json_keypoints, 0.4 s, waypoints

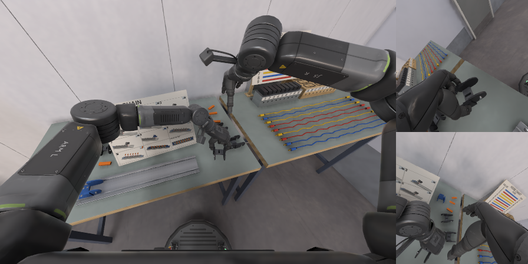R 478 -106 346, 0 0 -100, 100 0 0, 96, tips 15 -12 123, 21 106 124, 4 106 125, -13 107 122, -28 104 102. L 438 -101 99, 1 0 -100, 5 100 0, 32, tips 15 -16 124, 15 -82 126, 6 -44 63, -10 -41 57, -22 -41 52. Base. Head 0 48. Camera 72 -1 623, 67 0 -74, 0 -100 0
{"right": {"points": [478.1, -106.3, 465.6, 419.8, -106.2, 345.7, 535.8, -106.2, 345.5], "thumb": [14.9, -12.0, 123.1], "index": [21.1, 105.6, 124.2], "middle": [3.9, 106.3, 125.3], "ring": [-12.6, 106.7, 121.6], "little": [-28.2, 104.3, 102.2]}, "left": {"points": [437.1, -101.0, 219.3, 439.0, -75.0, 99.2, 436.4, -127.2, 99.3], "thumb": [15.1, -15.7, 124.5], "index": [14.7, -82.0, 125.7], "middle": [6.3, -44.0, 63.4], "ring": [-9.7, -41.1, 57.0], "little": [-21.6, -40.8, 51.6]}, "base": [0.0, 0.0, 0.000], "head": [-0.001, 0.837]}

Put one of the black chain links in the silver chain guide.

{"right": {"points": [478.4, -105.5, 464.9, 420.1, -105.6, 345.1, 536.1, -105.6, 344.8]}, "left": {"points": [437.2, -100.9, 223.3, 438.5, -82.5, 103.2, 436.9, -119.7, 103.3], "thumb": [17.9, -49.0, 115.4], "index": [18.6, -49.3, 117.8], "middle": [6.3, -44.8, 62.7], "ring": [-9.7, -41.1, 57.1], "little": [-21.2, -40.7, 51.4]}, "head": [0.001, 0.837]}
